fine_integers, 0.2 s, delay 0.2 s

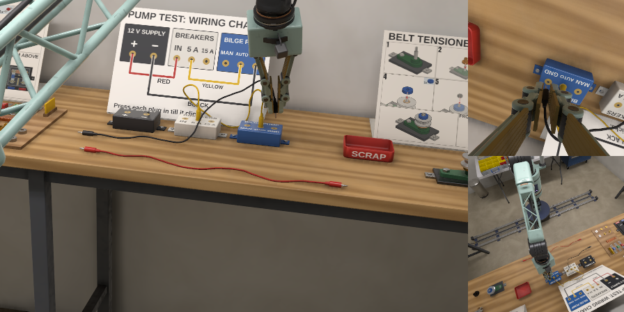R 1179 -243 112, 39 -7 -92, -14 98 -13, 10. Camera -377 -323 586, 92 10 -37, 14 -99 7
117879,-24270,11200,-2228,27372,-1385,1042

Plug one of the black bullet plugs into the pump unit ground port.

118440,-24386,9450,-40,26231,-8,0
